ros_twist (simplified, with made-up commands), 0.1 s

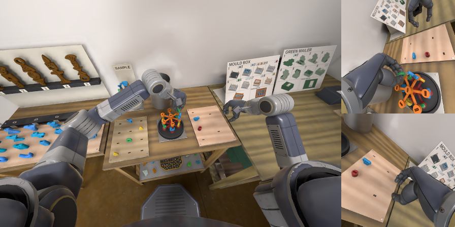R 454 -329 112, 0 0 -100, 99 13 0, 33, tips 15 23 124, 24 71 125, 7 71 125, -10 40 66, -21 39 60. L 494 -63 146, -1 0 -100, -61 79 0, 3, tips 15 -37 124, 24 -55 125, 7 -55 125, -10 -42 56, -22 -42 51. Base. Head -3 52. Camera 109 -5 594, 62 -3 -79, -5 -100 0

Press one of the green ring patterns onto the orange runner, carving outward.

right_twist: {linear: {x: 0.000, y: 0.000, z: 0.000}, angular: {x: 0.00, y: 0.00, z: 0.00}}
right_gripper: {position: 0.033}
right_thumb: {thumb_x: 0.000, thumb_y: 0.000, thumb_z: 0.000}
right_index: {index_x: 0.000, index_y: 0.000, index_z: 0.000}
right_middle: {middle_x: 0.000, middle_y: 0.000, middle_z: 0.000}
right_ring: {ring_x: 0.000, ring_y: 0.000, ring_z: 0.000}
right_little: {little_x: 0.000, little_y: 0.000, little_z: 0.000}
left_twist: {linear: {x: -0.001, y: 0.000, z: -0.030}, angular: {x: 0.00, y: 0.00, z: 0.00}}
left_gripper: {position: 0.000}
left_thumb: {thumb_x: 0.010, thumb_y: -0.090, thumb_z: -0.060}
left_index: {index_x: -0.010, index_y: 0.050, index_z: -0.020}
left_middle: {middle_x: -0.010, middle_y: 0.040, middle_z: -0.030}
left_ring: {ring_x: 0.000, ring_y: 0.000, ring_z: 0.000}
left_little: {little_x: 0.000, little_y: 0.000, little_z: 0.000}
cmd_vel: {linear: {x: 0.000, y: 0.000}, angular: {z: 0.00}}
head: {pan: 0.00, tilt: 0.00}
